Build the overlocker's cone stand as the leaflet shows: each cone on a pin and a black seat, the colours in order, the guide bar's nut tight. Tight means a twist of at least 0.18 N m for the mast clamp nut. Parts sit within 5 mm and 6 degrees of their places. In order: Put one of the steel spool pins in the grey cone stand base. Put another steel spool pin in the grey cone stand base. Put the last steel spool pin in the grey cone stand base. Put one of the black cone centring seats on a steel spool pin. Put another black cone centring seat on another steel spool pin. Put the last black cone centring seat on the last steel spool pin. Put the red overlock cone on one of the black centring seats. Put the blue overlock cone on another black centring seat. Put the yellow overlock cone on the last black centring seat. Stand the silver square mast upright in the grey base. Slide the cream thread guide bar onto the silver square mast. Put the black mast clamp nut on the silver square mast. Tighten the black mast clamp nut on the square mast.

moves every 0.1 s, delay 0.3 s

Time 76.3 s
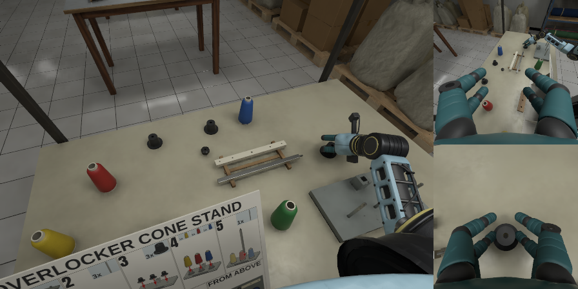C551 R597640366497573568600500504029t519478631i519522631m481524631r481476631e587610253 L425541300568549555561503421062t519539631i519461631m481461631r481539631e377576227

R504474489m500497500
R508467476
R512465461r500504499
R515463452
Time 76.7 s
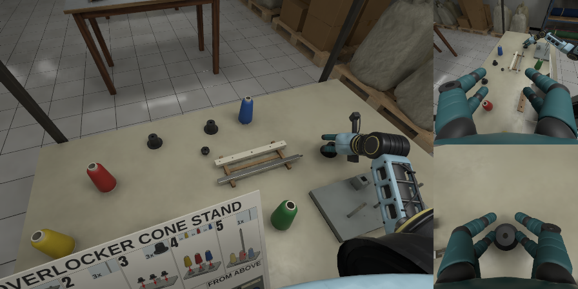C551 R597638365497573568600500504029t519478631i519522631m481523631r481476632e587610253 L425541300568549555561503421062t519539631i519461631m481461631r481539631e377576226

R516463447m500496499
R517463446e501488459
R517463445r500504498
R517463445
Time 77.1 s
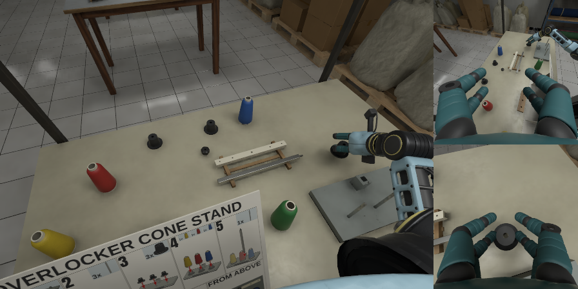C551 R601627354498573568600500504029t519478631i519522631m481524631r481477632e588608243 L425541300568549555561503421062t519539631i519461631m481461631r481539631e377576227

R517465445
R516468447m500495499
R514479455
R510495468
